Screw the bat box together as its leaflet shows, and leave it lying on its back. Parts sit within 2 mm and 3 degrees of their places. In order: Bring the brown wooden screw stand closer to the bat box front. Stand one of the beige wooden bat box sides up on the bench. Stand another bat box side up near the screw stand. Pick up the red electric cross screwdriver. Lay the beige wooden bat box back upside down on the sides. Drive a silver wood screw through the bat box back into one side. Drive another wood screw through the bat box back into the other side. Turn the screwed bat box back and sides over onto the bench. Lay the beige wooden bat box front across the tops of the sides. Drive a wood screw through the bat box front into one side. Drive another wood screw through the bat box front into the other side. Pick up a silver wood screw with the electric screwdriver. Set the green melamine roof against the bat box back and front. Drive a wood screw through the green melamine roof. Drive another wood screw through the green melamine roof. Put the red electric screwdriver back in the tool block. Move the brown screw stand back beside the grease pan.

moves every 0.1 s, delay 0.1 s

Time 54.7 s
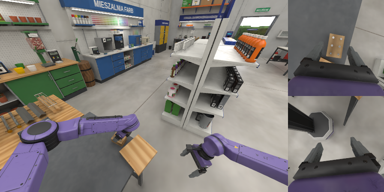C535 R558653303461592494486500599090e634577247 L456646344452586521541501591078e409578298 E500535

L495483500500508500500
L490466500500515499500
L486452500500521499500
L485450498499522500509
L485450499499522500500
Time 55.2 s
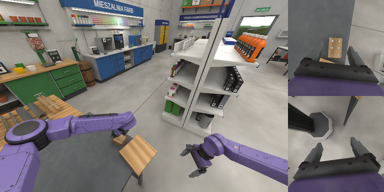C535 R558653303461592494486500599090e633577247 L453635344458586529556500583078e400569293 E500535

L486451499499522500500
L486451500499522500500
L486451499499522500500
L485451499499522500500
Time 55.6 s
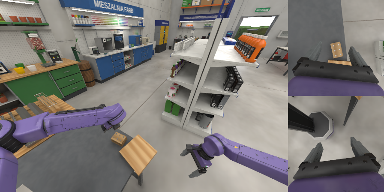C535 R558653303461592494486500599090e633577247 L448617343467586539577501564087e390562283 E500535

L486451498499522500500
L486451499499522500500
L487451499499522500500
L487451499499522500500
